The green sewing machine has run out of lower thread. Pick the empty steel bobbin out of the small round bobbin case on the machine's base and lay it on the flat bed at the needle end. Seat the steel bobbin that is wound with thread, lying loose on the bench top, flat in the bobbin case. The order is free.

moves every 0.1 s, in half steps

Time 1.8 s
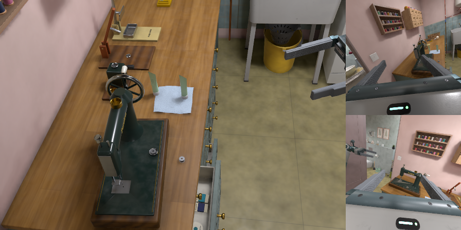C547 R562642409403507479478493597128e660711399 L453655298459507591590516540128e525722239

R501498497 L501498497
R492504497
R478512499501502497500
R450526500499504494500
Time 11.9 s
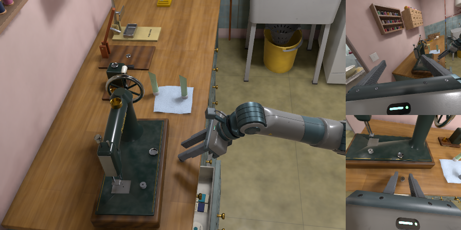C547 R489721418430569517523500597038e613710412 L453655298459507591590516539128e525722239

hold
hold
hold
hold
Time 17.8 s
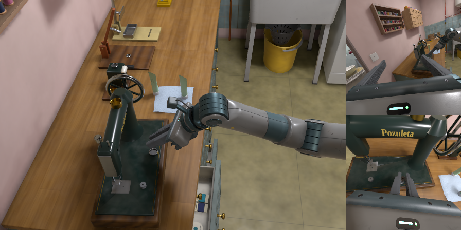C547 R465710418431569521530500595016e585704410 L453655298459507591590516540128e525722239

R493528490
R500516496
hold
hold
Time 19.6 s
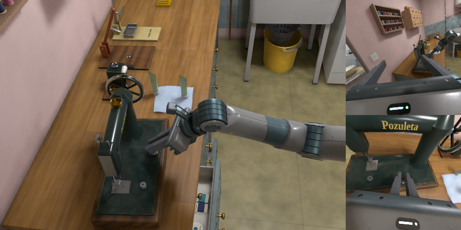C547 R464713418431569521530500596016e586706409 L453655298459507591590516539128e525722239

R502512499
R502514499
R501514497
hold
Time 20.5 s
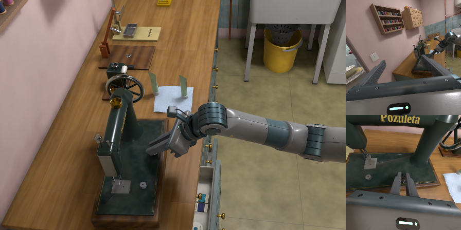C547 R464716418431569521530500596017e587707408 L453655298459507591590516539128e525722239

R502500499500500500507
hold
R502500499
R504490498
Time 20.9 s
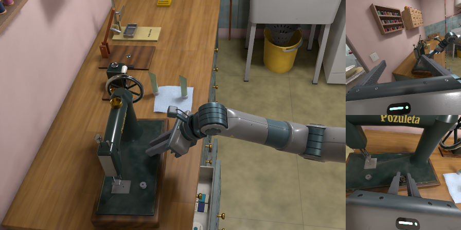C547 R464716418431569521530500596023e587707408 L453655298459507591590516540128e525722239

R505472498
R515442495500500500516
R533410490
R550396484500500500532
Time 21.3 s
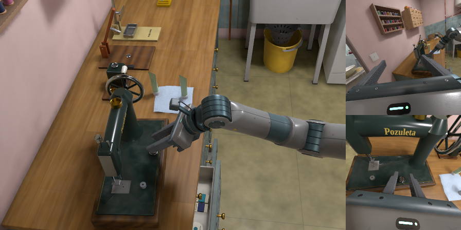C547 R466709417431569521530500596039e586705410 L453655298459507591590516539128e525722239

R563396479e501474526
R563414479500500500526e503480521
R554436483
R538458487
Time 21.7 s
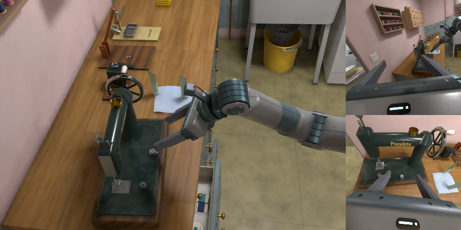C547 R477693414430569521530500595090e587701414 L453655298459507591590516539128e525722239

hold
hold
hold
hold
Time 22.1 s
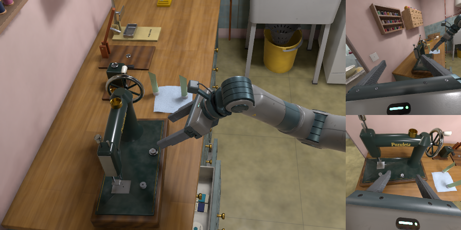C547 R479691414431569521530500595090e587700415 L453655298459507591590516539128e525722239

hold
hold
hold
hold
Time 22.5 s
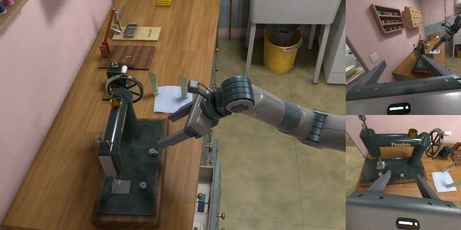C547 R479691414431569521530500595090e587700415 L453655298459507591590516539128e525722239

hold
hold
hold
hold
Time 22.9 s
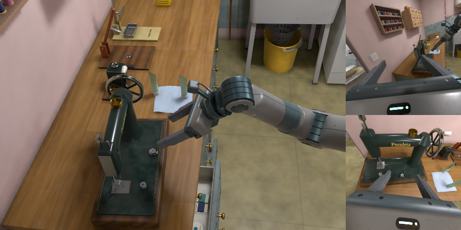C547 R479691414431569521530500595090e587700415 L453655298459507591590516539128e525722239

done
